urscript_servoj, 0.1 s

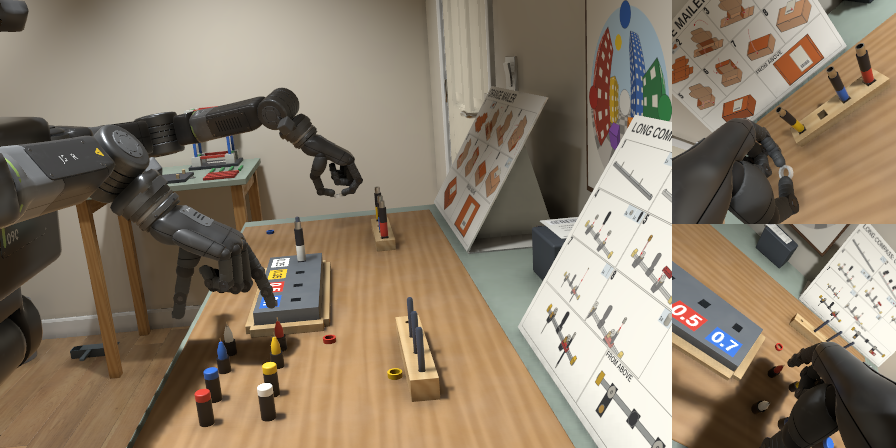R joints 109 59 -99 137 59 -79 82, 414 -188 80, 1 0 -100, 100 0 1, 72, tips 15 -12 123, 16 106 123, 6 44 74, -10 40 66, -21 39 60. L joints 89 68 -77 94 71 -64 28, 563 396 81, 0 0 -100, -100 0 0, 4, tips 17 -33 106, 18 -60 107, 6 -44 69, -10 -41 61, -21 -40 55. Torso joints 231. Base. Camera 581 -996 371, -2 97 -24, 100 0 -10
servoj([1.9099, 1.0309, -1.7302, 2.3917, 1.0354, -1.3865, 1.4276]) # right
rq_move(64) # right
set_thumb([0.015, -0.012, 0.123]) # right
set_index([0.016, 0.106, 0.123]) # right
set_middle([0.006, 0.044, 0.074]) # right
set_ring([-0.010, 0.040, 0.066]) # right
set_little([-0.021, 0.039, 0.060]) # right
servoj([1.5619, 1.1915, -1.3411, 1.6405, 1.2447, -1.1195, 0.4910]) # left
rq_move(244) # left
set_thumb([0.017, -0.033, 0.106]) # left
set_index([0.018, -0.060, 0.107]) # left
set_middle([0.006, -0.044, 0.069]) # left
set_ring([-0.010, -0.041, 0.061]) # left
set_little([-0.021, -0.040, 0.055]) # left
set_torso([0.231])
set_base([0.000, 0.000, 0.0000])

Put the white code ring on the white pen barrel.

set_index([0.015, 0.106, 0.123]) # right
set_middle([0.006, 0.043, 0.074]) # right
servoj([1.5733, 1.1493, -1.3279, 1.7690, 1.1797, -1.2034, 0.6549]) # left
rq_move(248) # left
set_thumb([0.017, -0.034, 0.105]) # left
set_index([0.018, -0.058, 0.107]) # left
set_ring([-0.010, -0.041, 0.062]) # left
set_base([0.000, 0.000, 0.0001])
